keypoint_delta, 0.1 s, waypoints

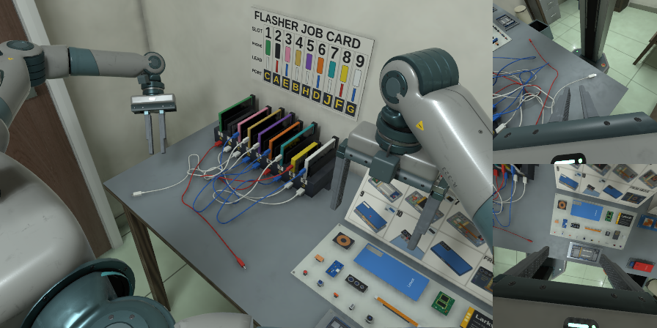R 210 469 412, 0 100 0, 77 0 -64, 128. L -278 661 866, 7 73 -68, -99 0 -11, 24. Base. Camera 756, -1 64 77, 100 1 0

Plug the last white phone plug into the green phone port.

R500500499 L512504490465498508465498489 B500500500
